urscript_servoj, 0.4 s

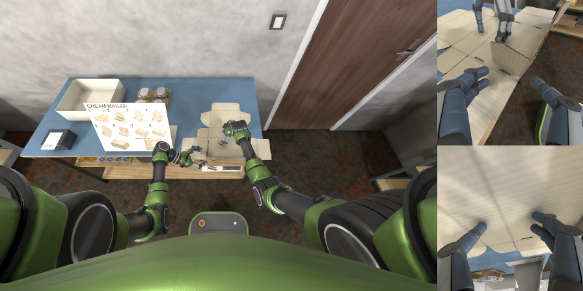R joints -15 16 69 0 -43 -147, 617 -26 823, 1 37 -93, -98 17 6, 75, tips 0 -49 146, 12 45 148, -12 42 147. L joints 10 1 77 54 -107 -6, 481 97 841, 42 -72 -55, -89 -44 -10, 70, tips 0 44 145, 12 -43 147, -12 -43 146. Torso joints 709. Base. Head 0 62. Camera 97 1 1695, 47 0 -88, 0 -100 0
servoj([-0.2606, 0.2861, 1.1998, 0.0060, -0.7582, -2.5633]) # right
rq_move(103) # right
set_thumb([0.000, -0.049, 0.146]) # right
set_index([0.012, 0.045, 0.148]) # right
set_middle([-0.012, 0.042, 0.147]) # right
servoj([0.1800, 0.0261, 1.3477, 0.9445, -1.8711, -0.0984]) # left
rq_move(114) # left
set_thumb([0.000, 0.044, 0.145]) # left
set_index([0.012, -0.043, 0.147]) # left
set_middle([-0.012, -0.043, 0.146]) # left
set_torso([0.709])
set_base([0.000, 0.000, 0.0000])
set_head([0.0005, 1.0810])

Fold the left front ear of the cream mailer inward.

servoj([-0.2925, 0.1385, 1.4267, -0.0207, -0.8537, -2.5105]) # right
rq_move(111) # right
set_thumb([0.000, -0.045, 0.146]) # right
set_index([0.012, 0.043, 0.146]) # right
servoj([0.1379, 0.0872, 1.4333, 0.5789, -1.8715, -0.4116]) # left
set_middle([-0.012, -0.043, 0.147]) # left
set_base([0.000, 0.000, -0.0006])
